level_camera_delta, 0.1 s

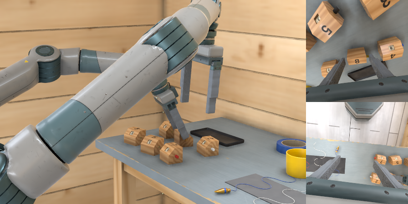R 122 314 1371, -6 100 2, -51 -5 86, 111. L 97 491 1703, 42 90 12, -26 0 97, 80. Camera 539, 0 22 98, 100 0 0

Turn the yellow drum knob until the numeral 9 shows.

R496524564506538518492 L489466499499501498500
